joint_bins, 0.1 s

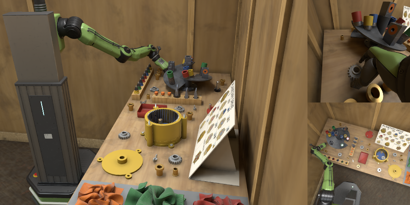R joints 24 48 51 -81 123, 408 -715 23, 27 -31 -91, -74 -67 0, 47, tips 15 5 124, 15 89 125, 6 44 74, -10 40 66. Torso joints 670. Base. Camera -1638 -732 782, 90 6 -44, 5 -100 -2

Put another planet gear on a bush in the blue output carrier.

127 128 127 130 128 124 128 128 128 128 128 128 128 128 128 128 128 128 128 128 128 128
